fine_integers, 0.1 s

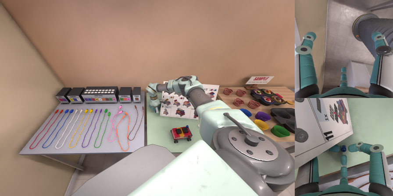R 510 -388 31, -17 -14 -98, -13 98 -12, 25, tips 0 -20 132, 18 10 133, -18 10 133. L 269 408 429, 0 0 -100, 25 -97 0, 142, tips 0 82 147, 71 -41 147, -71 -41 147. Base. Head -31 45. Camera 95 -41 725, 60 -36 -71, -51 -86 0
51018,-38771,3053,1846,-29531,1923,2494,0,-2037,13238,1776,1031,13289,-1781,1016,13253,26950,40836,42852,-31129,-4034,4,14210,0,8200,14657,7111,-4103,14653,-7107,-4103,14654,0,0,0,-5401,7871

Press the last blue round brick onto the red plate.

51229,-38795,2520,3084,-29996,2673,2498,0,-2030,13238,1738,1003,13300,-1734,987,13262,26941,40830,42853,-31138,-4036,9,14210,0,8202,14656,7111,-4103,14652,-7108,-4104,14653,5,5,1,-5409,7871
